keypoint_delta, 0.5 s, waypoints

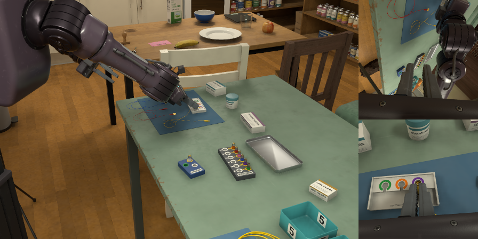R 50 709 1425, 74 65 17, 23 0 -97, 3. L -245 558 1350, 80 55 -25, 60 -70 38, 14. Camera 731, -1 48 88, 100 2 0

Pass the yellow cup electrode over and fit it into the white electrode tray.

R499490500497500514503500485 L500500500
